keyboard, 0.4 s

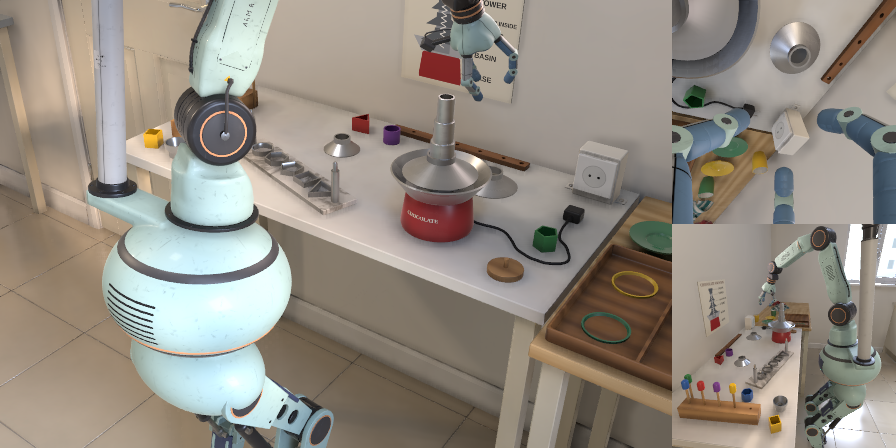R 300 552 1454, 35 92 16, 54 -34 77, 63, tips 0 -40 147, 34 20 146, -34 20 147. Base. Camera 828, 0 52 86, 100 0 0

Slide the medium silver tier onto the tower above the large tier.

> d27 f80 w41 i1 l1
